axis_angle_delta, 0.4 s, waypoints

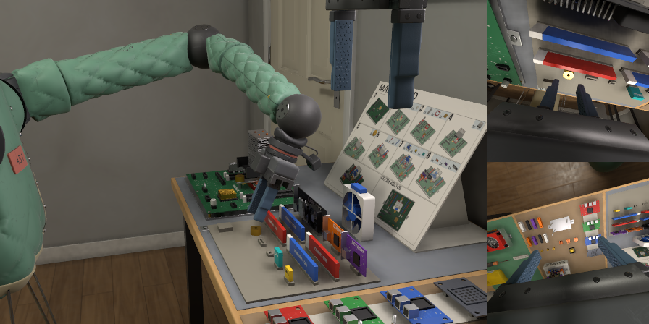R 576 -591 363, 0 0 -100, 0 100 0, 110. L 599 -118 49, -42 0 -91, 0 -100 0, 34. Base. Camera 324 -1054 435, 25 93 -28, 97 -26 -2

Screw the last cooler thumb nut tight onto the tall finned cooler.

right position: 0.0 0.0 0.0
left position: -0.1 0.2 -3.3
base: 0.0 0.0 0.0
